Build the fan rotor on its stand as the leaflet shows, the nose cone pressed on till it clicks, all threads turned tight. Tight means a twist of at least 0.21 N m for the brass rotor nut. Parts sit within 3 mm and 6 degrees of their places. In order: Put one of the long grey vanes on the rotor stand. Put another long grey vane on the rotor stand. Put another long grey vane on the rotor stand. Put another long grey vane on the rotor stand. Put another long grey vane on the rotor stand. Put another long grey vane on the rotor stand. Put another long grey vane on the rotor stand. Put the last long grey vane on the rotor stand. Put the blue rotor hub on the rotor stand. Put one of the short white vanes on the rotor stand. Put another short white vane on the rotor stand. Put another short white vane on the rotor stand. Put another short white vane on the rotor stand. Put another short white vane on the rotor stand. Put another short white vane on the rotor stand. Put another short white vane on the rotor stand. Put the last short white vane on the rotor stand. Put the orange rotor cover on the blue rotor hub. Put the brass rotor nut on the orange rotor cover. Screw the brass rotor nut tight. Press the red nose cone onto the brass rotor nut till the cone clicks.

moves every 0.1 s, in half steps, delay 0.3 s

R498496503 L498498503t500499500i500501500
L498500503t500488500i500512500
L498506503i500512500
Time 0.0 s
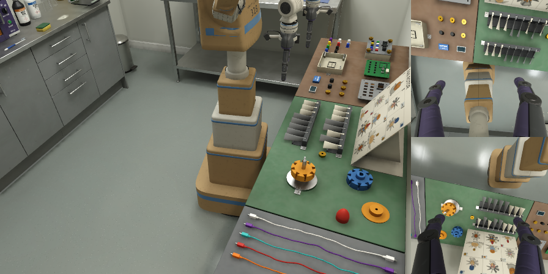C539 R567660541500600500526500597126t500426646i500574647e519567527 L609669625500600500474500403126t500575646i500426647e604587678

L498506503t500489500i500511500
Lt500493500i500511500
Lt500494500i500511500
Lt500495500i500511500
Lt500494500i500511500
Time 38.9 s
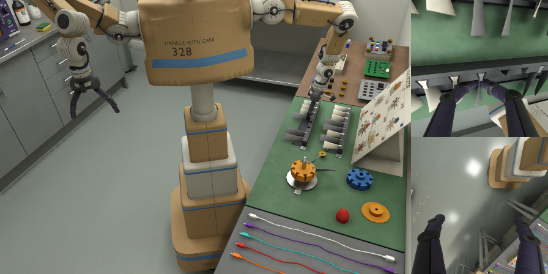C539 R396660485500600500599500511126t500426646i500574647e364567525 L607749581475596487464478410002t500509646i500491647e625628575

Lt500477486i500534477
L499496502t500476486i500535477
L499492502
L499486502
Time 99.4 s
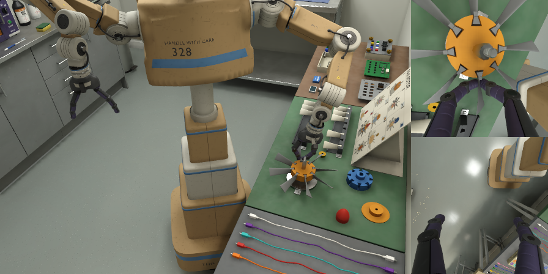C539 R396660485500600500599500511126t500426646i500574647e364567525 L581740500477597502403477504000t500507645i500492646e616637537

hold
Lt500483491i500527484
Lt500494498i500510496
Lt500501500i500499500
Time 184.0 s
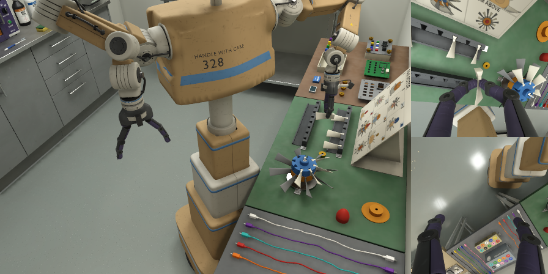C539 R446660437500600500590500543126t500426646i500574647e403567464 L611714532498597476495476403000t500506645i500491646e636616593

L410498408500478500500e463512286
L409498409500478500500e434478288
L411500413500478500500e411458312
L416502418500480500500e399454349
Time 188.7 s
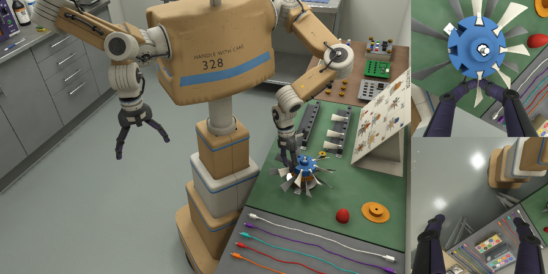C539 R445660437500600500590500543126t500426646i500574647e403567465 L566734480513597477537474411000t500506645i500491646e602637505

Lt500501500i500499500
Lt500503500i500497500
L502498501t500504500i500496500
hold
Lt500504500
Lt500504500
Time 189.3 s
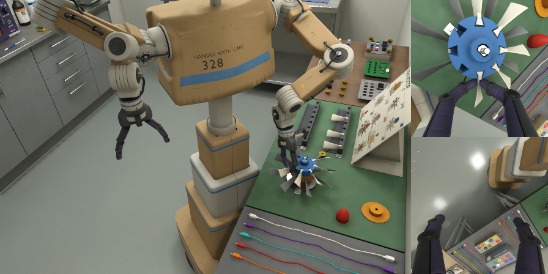C539 R445660437500600500590500543126t500426646i500574647e403567465 L566734480513596477537474411004t500509646i500488646e602637505

hold
Lt500502500
hold
L500494504t500501500
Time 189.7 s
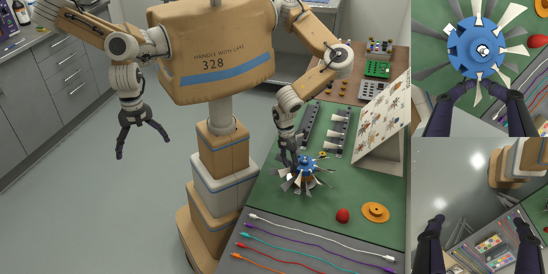C539 R445660437500600500590500543126t500426646i500574647e402567465 L566734480513596477537474411010t500513646i500486646e602637505

L499486506i500499500
L499474506
L501466510
L505456519500504500500
L514452528500506500500e518456496
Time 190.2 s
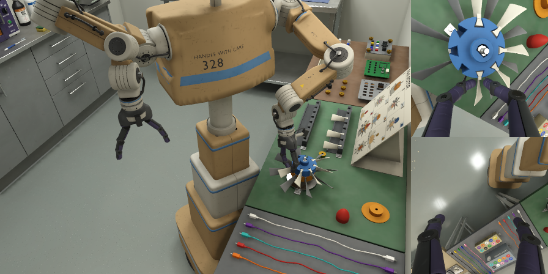C539 R445660437500600500590500543126t500426646i500574647e402567465 L566732480513596477537474411013t500515646i500485646e602636504

L528454544502508501500e530444503
L544460557502512501500e548452520
L559470570502518501500
L571482582502520501500
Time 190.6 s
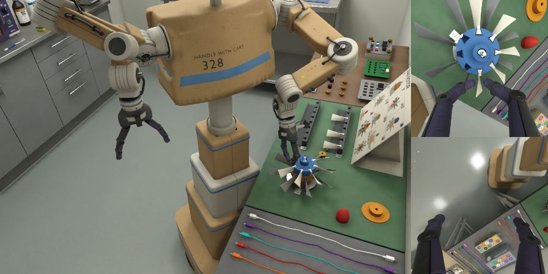C539 R445660437500600500590500543126t500426646i500574647e402567465 L567724483512596476535474410014t500515646i500485646e605630504

L579490588502522501500e603506614
L584496596502524501500e610508654
L584500598500524500500
L584500598500522500500
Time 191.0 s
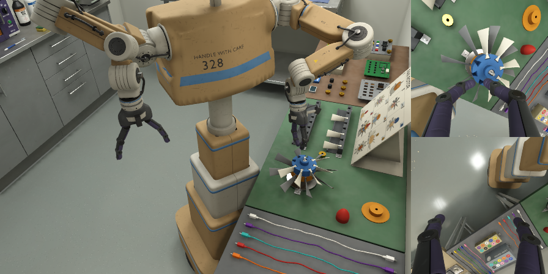C539 R445660437500600500590500543126t500426646i500574647e402567465 L581717500508597476522475406014t500515646i500485646e626624521

L586498599502524501500
L583498597502524501500
L584500596500524500500
L584504596500524500500
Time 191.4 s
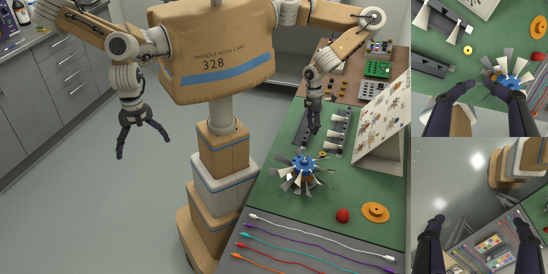C539 R445660437500600500590500543126t500426646i500574647e402567465 L597718518504597476508475403014t500515646i500485646e640624554

L583512597500526500500
Re501500498 L580520594500524500500e452480585
L579532593501524498500e463488553
L573540587501522498500e485494522
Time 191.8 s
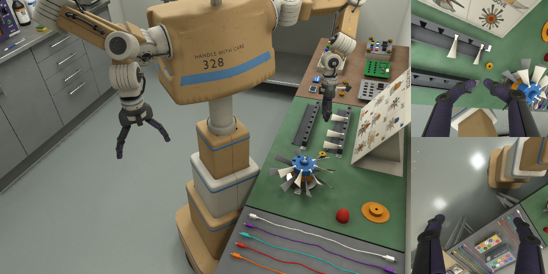C539 R445660437500600500590500543126t500426646i500574647e403567464 L614718539499597476491476403014t500515646i500485646e635617596

L572548584502522501500e506498490
L568552580502520501500e524500470
L557552567501516498500e529508457
L546550553501514498500e529520452
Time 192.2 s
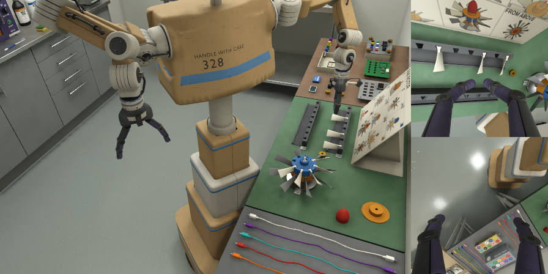C539 R445660437500600500590500543126t500426646i500574647e403567464 L631725558495597477475476406014t500515646i500485646e627614609

L530546536501510498500e524528454
L518542522501508498500
L507536508
L500532500
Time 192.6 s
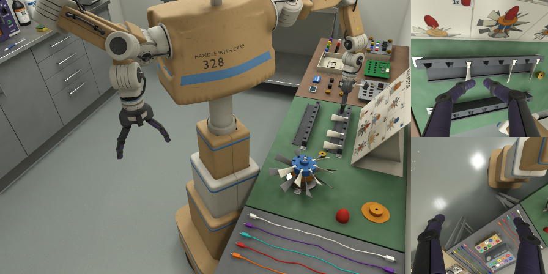C539 R446660437500600500590500543126t500426646i500574647e403567464 L644737573491597479463477410014t500515646i500485646e633616600

L495524497
L495518497e498516492
L497510498
L496506502
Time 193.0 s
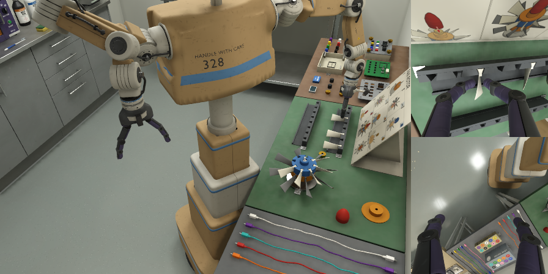C539 R446660437500600500590500543126t500426646i500574647e403567464 L646747575490597479459477412014t500515646i500485646e636624591

hold
hold
hold
hold
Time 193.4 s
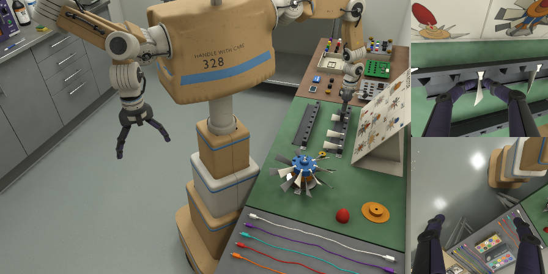C539 R446660437500600500590500543126t500426646i500574647e403567464 L646749575490597479460477411014t500515646i500485646e636626591

L497496501
L496496500
hold
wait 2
Lt500496500i500504500
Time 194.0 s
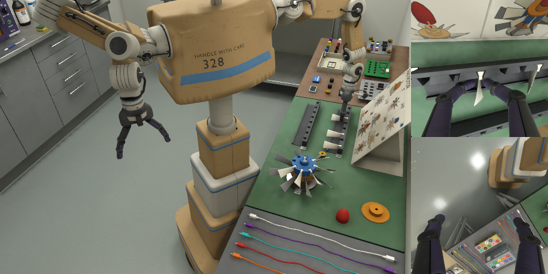C539 R446660437500600500590500543126t500426646i500574647e403567464 L646749575490597480460477411014t500515646i500485646e636626591

hold
Lt500496500
Lt500496500i500504500
Lt500496500i500504500
Lt500496500i500504500
Lt500499500i500501500
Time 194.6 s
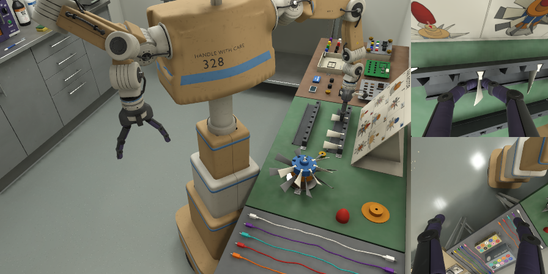C539 R446660437500600500590500543126t500426646i500574647e403567464 L646749575491597480460477411007t500511646i500488646e636626591

Lt500490495i500515492
Lt500482489i500528483
Lt500477486i500534478
L497494501
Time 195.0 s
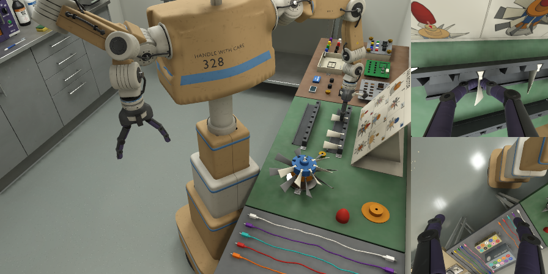C539 R446660437500600500590500543126t500426646i500574647e403567464 L646749575491597480460477411002t500509646i500490647e636626591

L497490501
L497482501
L497472501
L498462499
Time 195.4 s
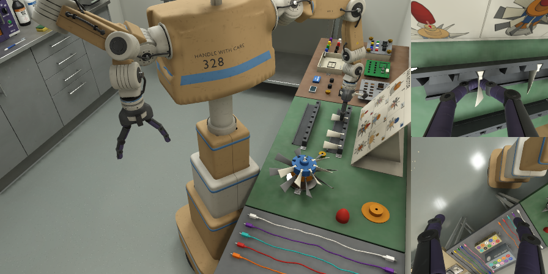C539 R446660437500600500590500543126t500426646i500574647e403567464 L646749575490597480460477411000t500507645i500492645e636626591

L495456497
L485452487
L473452475
L459458458
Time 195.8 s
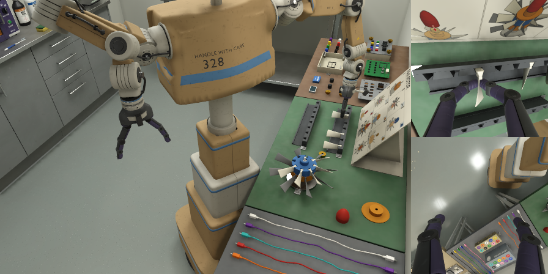C539 R446660437500600500590500543126t500426646i500574647e403567464 L646744575491597480460478411000t500507645i500492645e635621594

L445466446
L433472432
L421478421499500502500
L415484415
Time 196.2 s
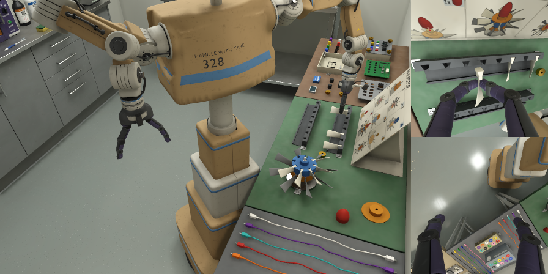C539 R446660437500600500590500543126t500426646i500574647e403567464 L640734569491597480459478411000t500507645i500492645e633613600

L413486414
L412484411497500501500
L413484414
L411484413499500502500
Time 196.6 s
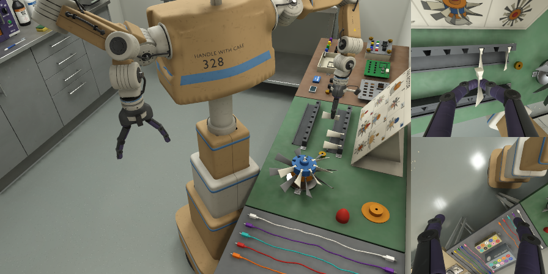C539 R446660437500600500590500543126t500426646i500574647e403567464 L622730550490597479460477411000t500507645i500492645e635617595

L413484414e516554403
L411484413499502502500e510552381
L414484412
L412484411499500502500
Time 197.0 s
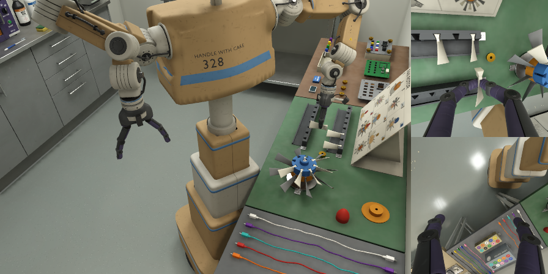C539 R445660437500600500590500543126t500426646i500574647e403567464 L606727533490597478460476412000t500507645i500492645e638625585

L415484415
L418488421
L424492427
L436498438
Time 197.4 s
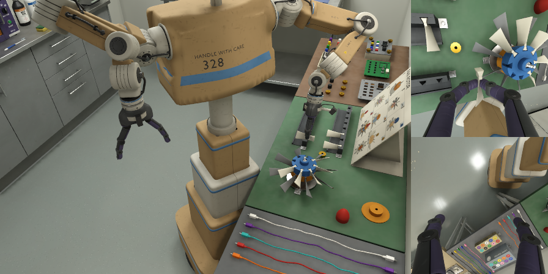C539 R445660437500600500590500543126t500426646i500574647e403567464 L587724513489597478459475412000t500507645i500492645e638635557

L450504454
L465510469499500502500e469506457
L480512482e482506478
L492510493
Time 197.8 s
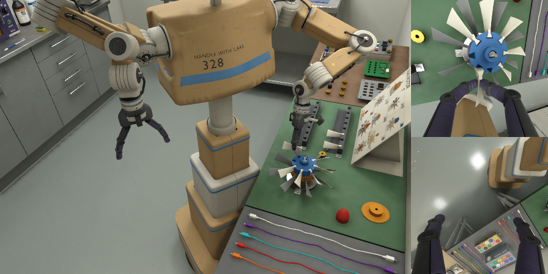C539 R445660437500600500590500543126t500426646i500574647e402567464 L570723496489597478460475412000t500507645i500492645e626641529

L498508499
L501504503
hold
hold
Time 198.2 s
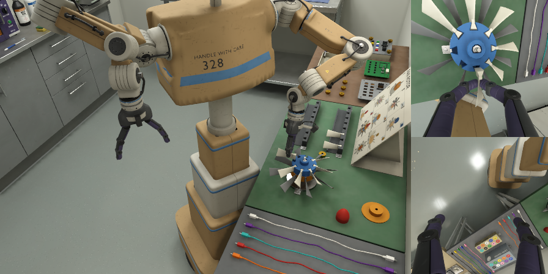C539 R445660437500600500590500543126t500426646i500574647e402567465 L566726491488597478460475412000t500507645i500492645e623642526

hold
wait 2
L502498504
hold
hold
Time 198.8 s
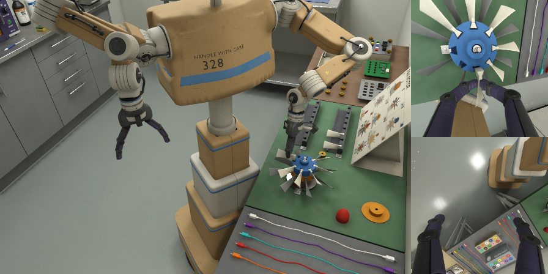C539 R445660437500600500590500543126t500426646i500574647e402567465 L566726492488597477460474412000t500507645i500492645e623643526

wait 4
L501500503498498499500
L499500502496496495500
L496502502494494494500
L499506502
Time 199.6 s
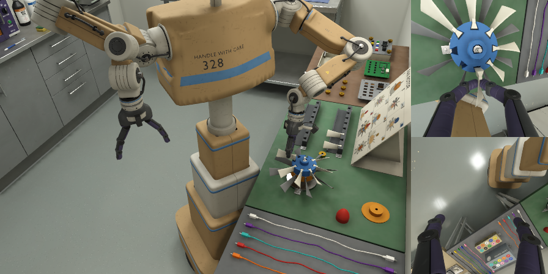C539 R445660437500600500590500543126t500426646i500574647e402567465 L567726492488597477460474412000t500507645i500492645e623643526

L501508503
L502510504
L503510502
L503508502
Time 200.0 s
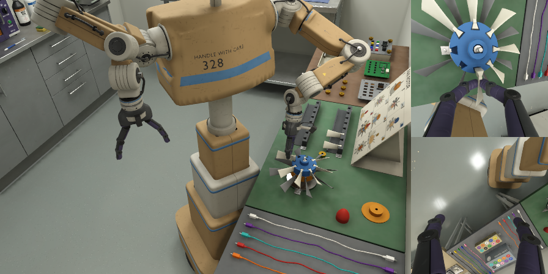C539 R445660437500600500590500543126t500426646i500574647e402567465 L567728491492596474462473412000t500507645i500492645e622644526

L502508501
L502510501
L502510501
L503510502
